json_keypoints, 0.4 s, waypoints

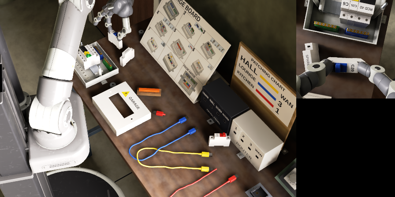R 349 528 118, -27 -15 -95, -50 87 1, 40, tips 0 -33 175, 30 98 176, 0 29 177, -30 98 175. Camera 188 -936 1521, 13 60 -79, 98 -20 0
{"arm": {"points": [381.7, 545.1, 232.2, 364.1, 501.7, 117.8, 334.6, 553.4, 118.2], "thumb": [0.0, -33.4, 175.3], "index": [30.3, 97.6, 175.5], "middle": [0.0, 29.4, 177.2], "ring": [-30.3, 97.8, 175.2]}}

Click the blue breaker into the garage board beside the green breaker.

{"arm": {"points": [355.8, 502.1, 292.0, 319.6, 478.4, 177.9, 317.5, 523.2, 178.0], "thumb": [0.0, -22.7, 172.1], "index": [30.3, 97.4, 175.7], "middle": [0.0, 12.7, 172.2], "ring": [-30.3, 95.0, 176.1]}}
